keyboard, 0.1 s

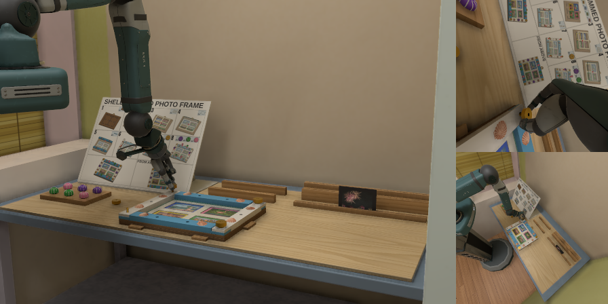R -172 394 1536, 39 92 -2, 5 0 100, 12, tips 15 27 125, 15 64 126, 7 44 64. Base. Camera 1259, 0 19 98, 100 1 0

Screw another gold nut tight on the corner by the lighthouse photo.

> x12
